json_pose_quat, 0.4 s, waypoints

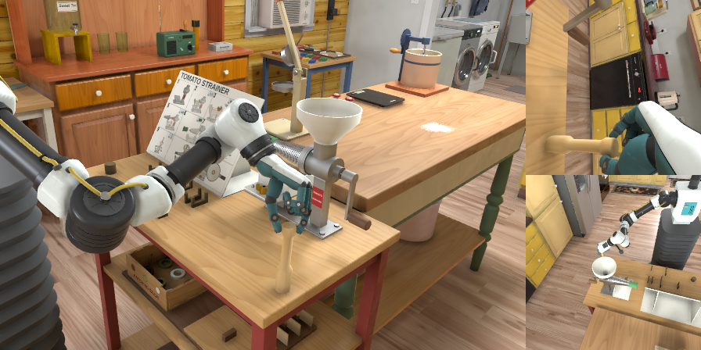R 356 -638 150, -41 -29 -87, 57 -82 0, 13, tips 15 27 124, 15 67 125, 6 43 74, -10 40 66, -21 39 60. Base. Camera -293 -1032 620, 73 52 -43, 60 -80 4
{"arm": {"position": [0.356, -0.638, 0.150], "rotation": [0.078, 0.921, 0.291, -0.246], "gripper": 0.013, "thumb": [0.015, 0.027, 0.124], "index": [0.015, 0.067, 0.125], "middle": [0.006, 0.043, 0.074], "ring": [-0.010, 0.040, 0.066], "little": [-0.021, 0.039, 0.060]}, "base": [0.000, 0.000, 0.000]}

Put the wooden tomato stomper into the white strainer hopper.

{"arm": {"position": [0.356, -0.638, 0.152], "gripper": 0.000, "thumb": [0.016, 0.045, 0.119], "index": [0.017, 0.051, 0.120], "middle": [0.006, 0.043, 0.069], "ring": [-0.010, 0.040, 0.061], "little": [-0.020, 0.039, 0.054]}}
